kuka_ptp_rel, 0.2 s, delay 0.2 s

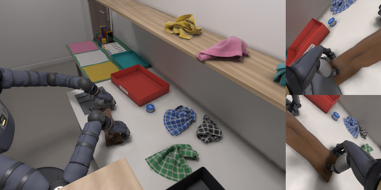R joints 64 41 -68 104 46 -75 50, 579 -146 816, -5 -1 -100, 99 16 -5, 39, tips 15 20 124, 21 74 126, 4 74 125, -12 74 122, -28 77 110. L joints 57 26 -60 99 34 -88 55, 586 84 816, -5 0 -100, -100 4 5, 39, tips 15 -20 125, 24 -74 126, 6 -74 125, -9 -40 66, -21 -39 59. Torso joints 588. Base. Camera 429 -760 1588, 33 71 -62, 91 -42 1

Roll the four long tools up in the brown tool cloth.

R: GRIP(26.0)
R: SET_thumb({thumb_x 0.1, thumb_y 1.0, thumb_z 0.0})
R: SET_index({index_x 0.0, index_y -3.9, index_z -0.8})
R: SET_middle({middle_x 0.1, middle_y -3.9, middle_z 0.0})
R: SET_ring({ring_x 0.0, ring_y -5.0, ring_z 0.0})
R: SET_little({little_x -0.1, little_y -3.1, little_z 0.0})
L: GRIP(22.9)
L: SET_thumb({thumb_x 0.1, thumb_y -4.4, thumb_z 0.1})
L: SET_index({index_x 0.1, index_y 3.7, index_z 0.1})
L: SET_middle({middle_x 0.0, middle_y 3.7, middle_z 0.0})
